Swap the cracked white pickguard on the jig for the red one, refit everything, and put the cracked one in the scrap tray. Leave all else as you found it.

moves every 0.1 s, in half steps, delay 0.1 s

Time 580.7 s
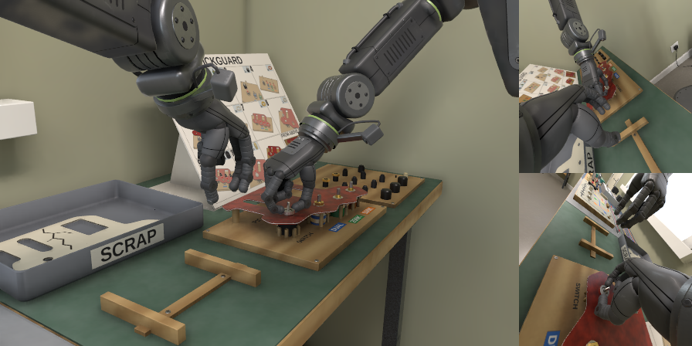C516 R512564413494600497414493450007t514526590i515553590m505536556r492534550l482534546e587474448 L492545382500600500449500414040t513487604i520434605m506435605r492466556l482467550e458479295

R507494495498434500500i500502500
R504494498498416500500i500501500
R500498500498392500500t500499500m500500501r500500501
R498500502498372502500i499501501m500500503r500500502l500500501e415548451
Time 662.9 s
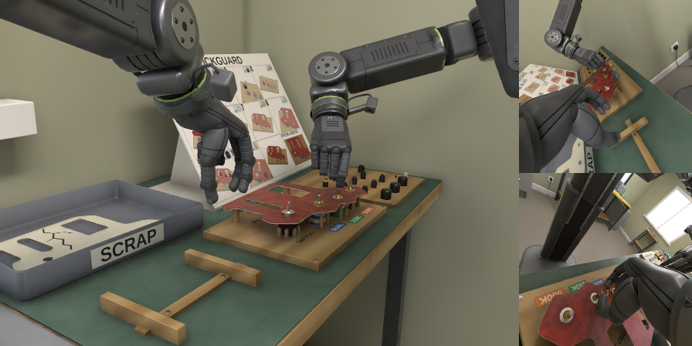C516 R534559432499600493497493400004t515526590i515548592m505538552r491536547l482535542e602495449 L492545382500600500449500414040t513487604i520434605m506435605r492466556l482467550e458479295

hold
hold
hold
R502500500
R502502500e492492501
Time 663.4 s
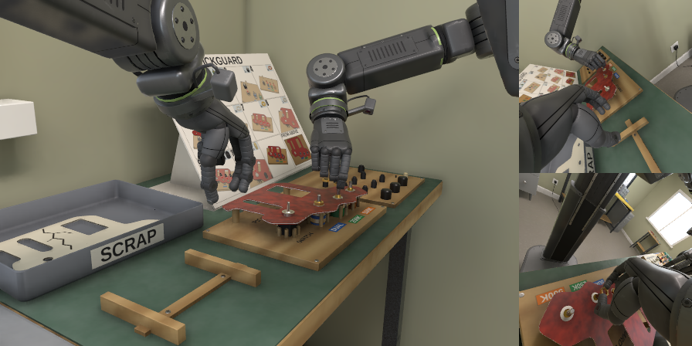C516 R534560431500600493498493400004t515526590i515548592m505538553r491536547l482535542e601495449 L492545382500600500449500414040t513487604i520434605m506435605r492466556l482467550e458479295

R504504502e494490501
R504506502e494488501
R504510502e490490501
R504512502e492494499
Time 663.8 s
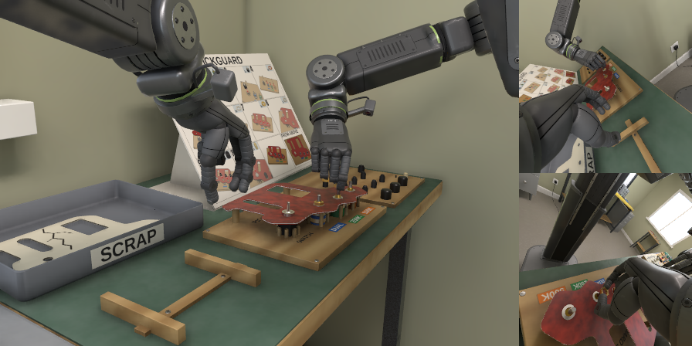C516 R534561432500600493498493400004t515526590i515548592m505538552r491536547l482535542e600493449 L492545382500600500449500414040t513487604i520434605m506435605r492466556l482467550e458479295

R502512500e488494499
R502514500e492496497
R502512498e492500497
R502512500500502500500e494502497
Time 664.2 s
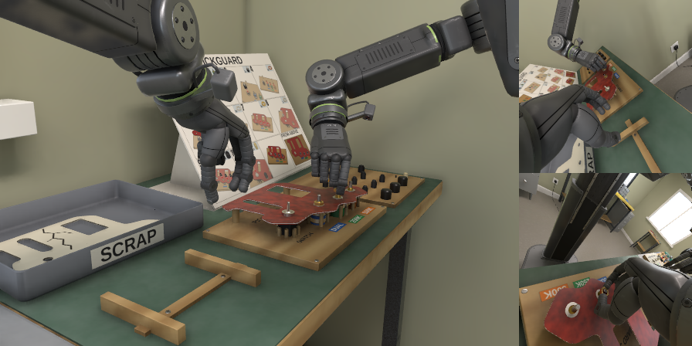C516 R534563432500600493498493400004t515526590i515548592m505538553r491536547l482535542e599492449 L492545382500600500449500414040t513487604i520434605m506435605r492466556l482467550e458479295

R502508500500516500500e510504501
R502504500500530500500e526502505
R502502500500544500500
R502500500500546502500t500504498i501495498
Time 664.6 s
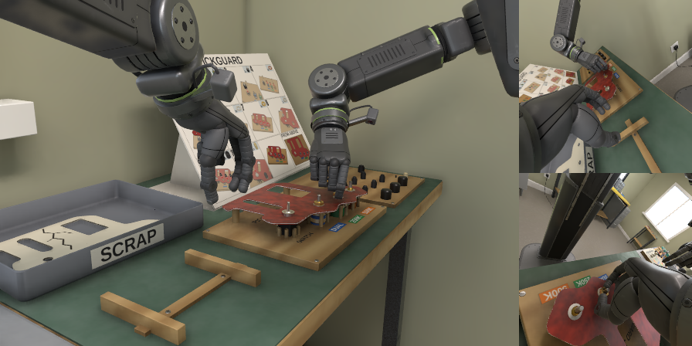C516 R534564432499600493492493401004t515527590i515548592m505538553r491536547l482535542e600492449 L492545382500600500449500414040t513487604i520434605m506435605r492466556l482467550e458479295

R502500500500536502500t500501499i500498499
Rt500499500i500501500
hold
R502498500t500498500i500502500
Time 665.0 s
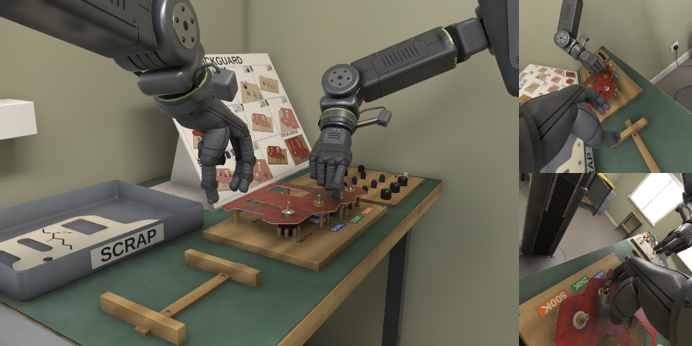C516 R534564432497600494472493404005t514526590i515550592m505538553r491536547l482535542e605493450 L492545382500600500449500414040t513487604i520434605m506435605r492466556l482467550e458479295

Rt500497500i499502500
Rt500494500i499507499m500500502r500499501l500500501
Rt500497500m500499505r500499503l501498502
Rt500500501m500500505r500499506l500499503
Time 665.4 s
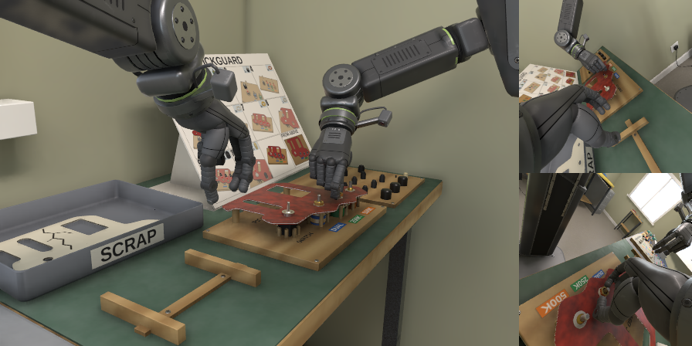C516 R534564432497600494471493405010t514522590i515553592m505538553r492535547l482535543e606493450 L492545382500600500449500414040t513487604i520434605m506435605r492466556l482467550e458479295

Ri500501500m500500505r500499505l501498504
Rt500501500m500500505l500499505
Rm500499504r500500502
Rr500500502
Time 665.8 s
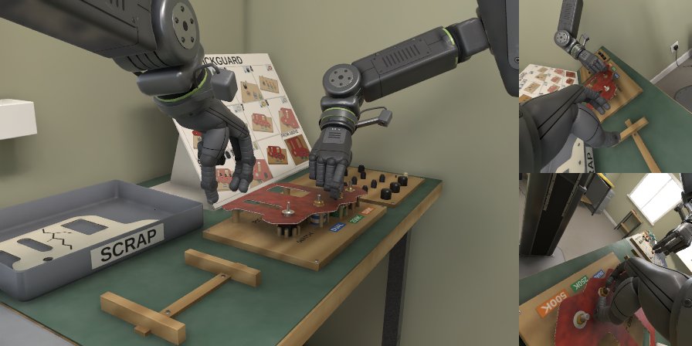C516 R534564432497600494471493405012t514522591i514557591m505537560r492534553l482533547e606493450 L492545382500600500449500414040t513487604i520434605m506435605r492466556l482467550e458479295

hold
Rr500500502
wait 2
R502498498500478500500t500501500i500499500
R504498498500454500500t501504499i501496499m500500499r500500499
R504498498500434500500t500501500i500499500m500500501r500500499e433498487
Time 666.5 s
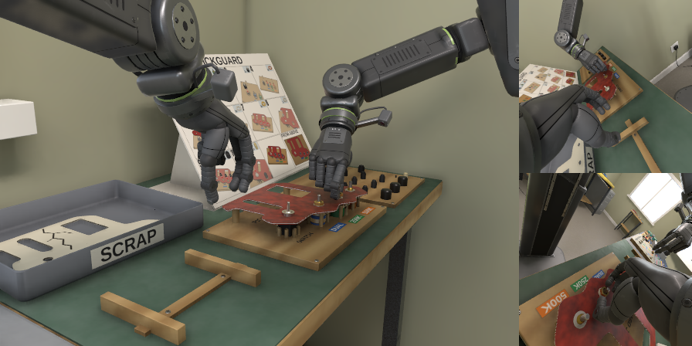C516 R534564432497600494473493404012t514522590i514557591m505536562r492534556l482532549e606493450 L492545382500600500449500414040t513487604i520434605m506435605r492466556l482467550e458479295

R502500498500430500500t500504499i500496499m500500499r500500499l501501499e421482486
R502498498500446500500t500503501i500496501m500500501r500500501l500500501
R500496498500476500500r500500501l500500501e464476494
R502496500500530500500t500498500i500501500
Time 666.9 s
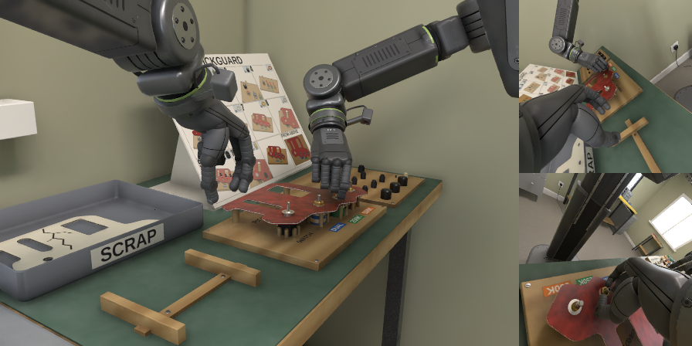C516 R534565432499600493506493400006t514526590i515553591m505536561r492534555l482533549e596491449 L492545382500600500449500414040t513487604i520434605m506435605r492466556l482467550e458479295

R504498502500582500500t500502498i500498498m500500499r500500499l500500499e566482521
R504496500500620500500t500506496i501494496m500500497r500500497l501500498
R504494498500640500500t501509496i502491496
R504496498498648500500m500500497r500500498l501501498e603456519
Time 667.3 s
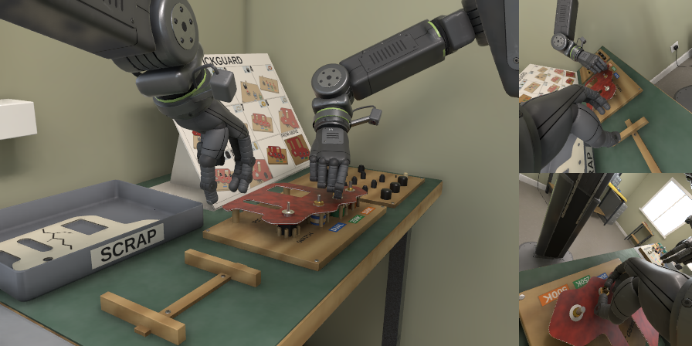C516 R534564433498600494479494402004t514527589i515551590m505536561r492534554l482533549e602488451 L492545382500600500449500414040t513487604i520434605m506435605r492466556l482467550e458479295

R504498502498642502500t501505498i501495498l500500499
R504498500496606504500t500502499i500498499m500500501
R502496498495556506500t500499500i499501500r500500501l500499501
R500494496498484504500t500498500i499502500l500500501e508524497
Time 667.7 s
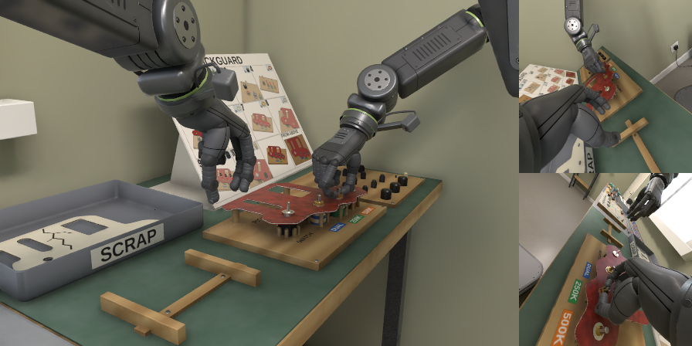C516 R534565433496600497419495441003t514528589i516550590m505536559r492534553l482533547e614480453 L492545382500600500449500414040t513487604i520434605m506435605r492466556l482467550e458479295

R499494494500422502500
R500496496500380500500e443562488
R500498498498362500500
R500498498498354502500e380532477
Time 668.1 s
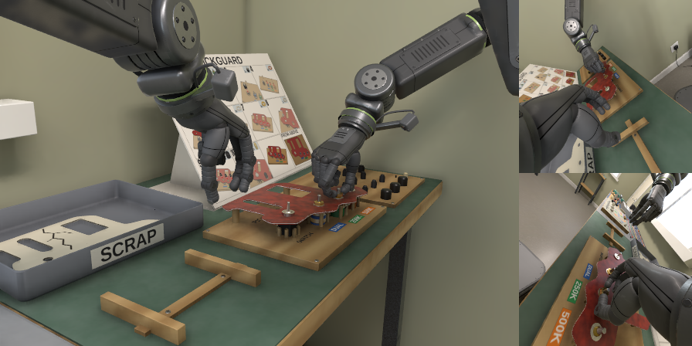C516 R534564433496600496434494425006t514526589i515552590m505536560r492534554l482533548e613485453 L492545382500600500449500414040t513487604i520434605m506435605r492466556l482467550e458479295

R500498496498360502500t500501502i499501501m500500502r500500502l500500502
R502498496498396500500t500501501i500499500e396504475
R502498496498446500500t501504499i501495498m500501500r500500499l501500500
R502496500500516498500t501508497i501492497m500500497l501500498
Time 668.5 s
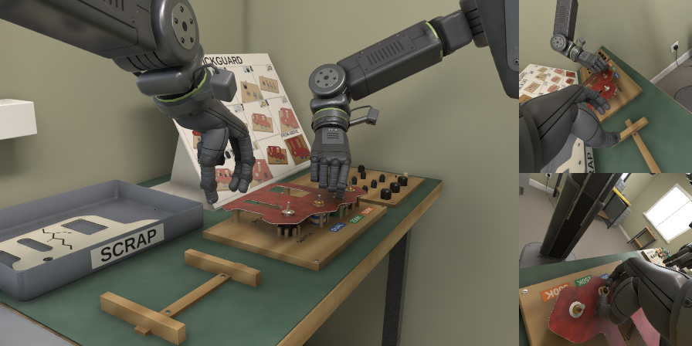C516 R534565432499600493500493400006t514526590i515553591m505536561r492534555l482533550e597489449 L492545382500600500449500414040t513487604i520434605m506435605r492466556l482467550e458479295

R504496500500576500500t501508497i501493497r500500497e562490519
R504494500500618500500t501508497i501493498m500500497l500500498
R504494498500638500500m500500497r500500498l500500498e612470524
R504496500500648500500t501508497i502492497r500500498
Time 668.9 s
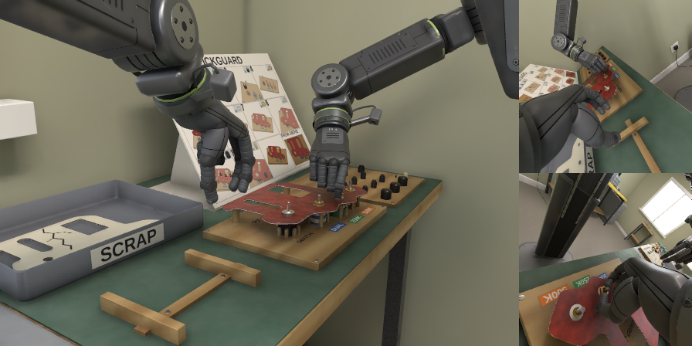C516 R534564432498600494479494402003t515528590i515550591m506536558r492534552l482533548e602488451 L492545382500600500449500414040t513487604i520434605m506435605r492466556l482467550e458479295

R504500500498642502500t500506498i501494497e569436513
R504498500496606504500t500502499i500498499m500500501r500500501
R502498498495554506500t500499500i499501500l500500501
R500496496498484504500t501499500i500502500
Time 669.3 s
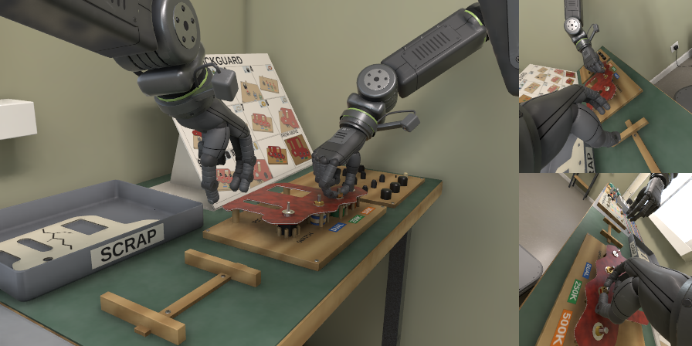C516 R534564433496600497419495441003t514528590i515550591m506536556r492534551l482533546e614480453 L492545382500600500449500414040t513487604i520434605m506435605r492466556l482467550e458479295

R501496494500424502500t501498500i500502500e481552494
R500496496500382500500i500502500
R500498498500362500500
R500498498498354502500i500502500m500500501e384538476
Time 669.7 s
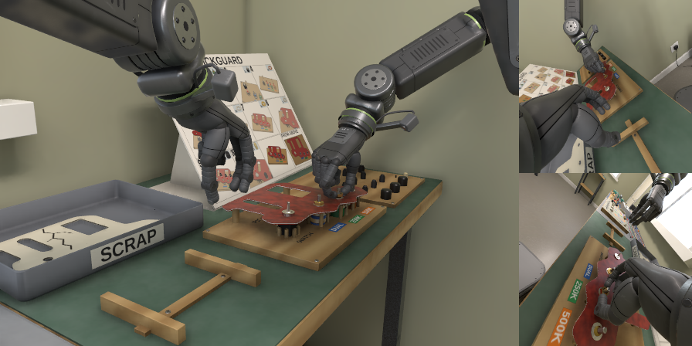C516 R534564433496600496434494425006t515526590i515553591m506537557r492534552l482533547e613484453 L492545382500600500449500414040t513487604i520434605m506435605r492466556l482467550e458479295

R500498496498358502500t500502501i500498501m500500505r500500503l500500503
R503496494498396500500t500501500i500498500
R502496496498446500500t500504498i500495498m500500502r500500501l500500501
R504498500500518498500t500508496i501493496m500500497r500500498l501500498
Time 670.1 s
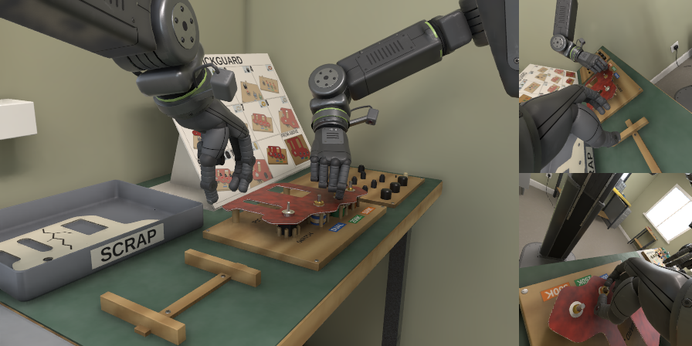C516 R534564432499600493500493400005t515526590i515552592m506536561r492533555l482533549e597489449 L492545382500600500449500414040t513487604i520434605m506435605r492466556l482467550e458479295

R504498502500576500500t501509496i502492496m500500497e562488519
R504496500500618500500i501493497m500500497r500500498l501500498
R504494498500638500500m500500497r500500498l500500498
R504496498498648500500r500500498e601458519
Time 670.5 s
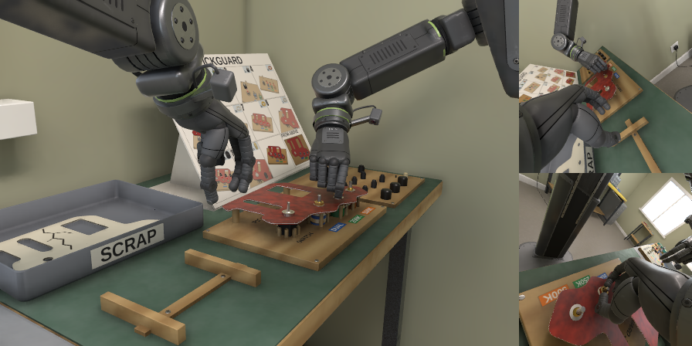C516 R534564433498600494479494402002t515528589i515551591m506536559r492533553l483533547e602488451 L492545382500600500449500414040t513487604i520434605m506435605r492466556l482467550e458479295

R504498500498642502500t501506498i501494497
R504498500498606504500t500502499i500498499m500500501r500500501
R504498498498556504500t500499500i500501500m500500502l500500501
R501496494498484504500t500498500e502520498
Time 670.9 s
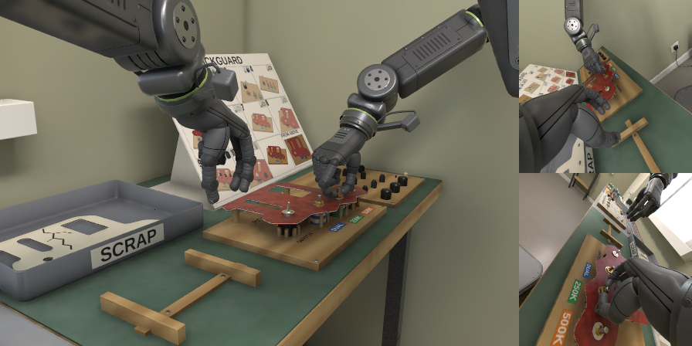C516 R534564433496600497423495436002t515529589i515550591m506536556r492533551l482533546e615480453 L493545382500600500449500414040t513487604i520434605m506435605r492466556l482467550e458479295

R499496494500422500500t500498500i500502500
R500496496500380500500
R500496498498360502500e409552483
R502498498496354502500
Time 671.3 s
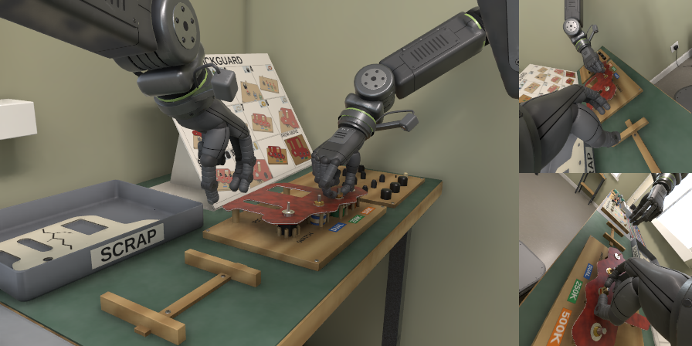C516 R534564433496600497434495425006t514526590i515553591m506536558r492533552l482533547e613485453 L492545382500600500449500414040t513487604i520434605m506435605r492466556l482467550e458479295

R500498496496360500500t500502501i500498501m500500504r500500503l500500503e375516469
R501498494498396500500t500501500i500499500
R502496496500446500500t501504499i501496498m500500502r500501501l500500501
R504498500500516500500t501507497i501493496m500500498r500500498l501500498e508494505
